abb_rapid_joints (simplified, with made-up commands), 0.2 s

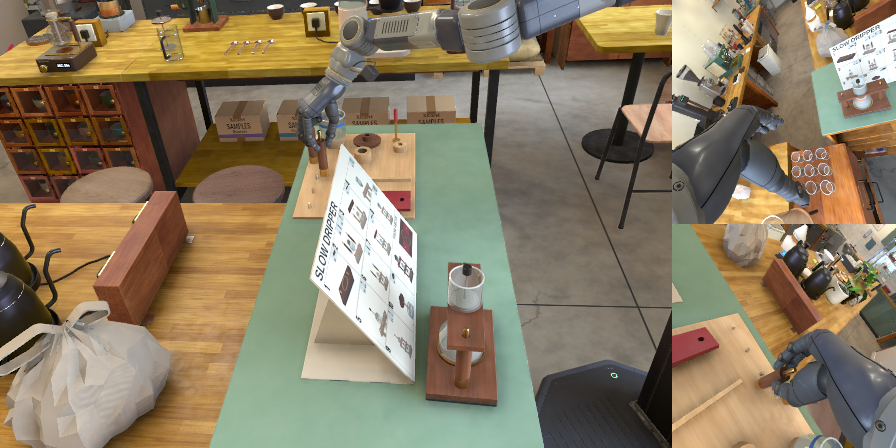R joints 5 77 95 48 -46 -63 -75, 643 -431 1017, 0 0 -100, 99 14 0, 13, tips 15 34 124, 24 61 126, 6 62 125, -10 41 57, -22 41 51. L joints 92 94 -42 110 98 -98 21, 362 368 1349, 0 0 -100, -100 0 0, 96, tips 15 12 123, 21 -106 124, 4 -106 125, -13 -107 122, -28 -104 102. Torso joints 736. Base. Camera 827 661 1613, -14 -79 -60, -97 24 -8
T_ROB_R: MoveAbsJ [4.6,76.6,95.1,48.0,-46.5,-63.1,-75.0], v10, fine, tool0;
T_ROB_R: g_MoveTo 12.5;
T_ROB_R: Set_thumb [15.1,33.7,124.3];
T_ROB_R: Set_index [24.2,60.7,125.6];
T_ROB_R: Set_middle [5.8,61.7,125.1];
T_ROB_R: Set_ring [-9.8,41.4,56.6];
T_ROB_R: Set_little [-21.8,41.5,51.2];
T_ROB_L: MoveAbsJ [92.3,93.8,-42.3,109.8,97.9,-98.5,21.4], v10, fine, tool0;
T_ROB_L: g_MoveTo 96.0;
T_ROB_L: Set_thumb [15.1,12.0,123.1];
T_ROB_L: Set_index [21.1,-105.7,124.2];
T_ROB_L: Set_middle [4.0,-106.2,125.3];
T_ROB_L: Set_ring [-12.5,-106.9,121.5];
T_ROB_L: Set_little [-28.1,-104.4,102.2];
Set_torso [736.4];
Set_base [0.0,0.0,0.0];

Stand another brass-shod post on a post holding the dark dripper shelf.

T_ROB_R: MoveAbsJ [3.0,79.5,93.8,51.3,-47.9,-66.2,-74.0], v200, fine, tool0;
T_ROB_R: g_MoveTo 0.3;
T_ROB_R: Set_thumb [16.2,51.8,118.3];
T_ROB_R: Set_index [22.3,51.1,122.6];
T_ROB_R: Set_middle [5.6,54.0,121.8];
T_ROB_R: Set_ring [-10.6,42.0,55.9];
T_ROB_R: Set_little [-21.7,42.1,50.5];
T_ROB_L: MoveAbsJ [92.4,93.6,-42.3,109.9,97.9,-98.4,21.3], v10, fine, tool0;
